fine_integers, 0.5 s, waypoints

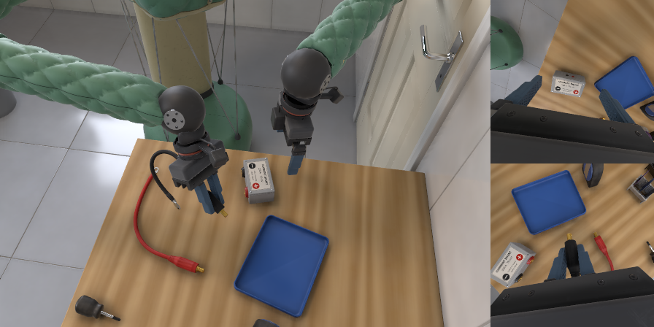R 899 -278 924, 46 3 -89, 41 -89 19, 21. L 857 -79 940, -2 -8 -100, 94 -34 0, 110. Camera 1307 -417 1639, -53 27 -81, 47 88 0
89946,-27826,92398,28891,6911,7203,2087,85674,-7933,94044,25249,17806,-979,10994

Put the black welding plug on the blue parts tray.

100268,-21171,90701,29806,5662,6596,0,88902,661,101508,25264,17831,-989,10993
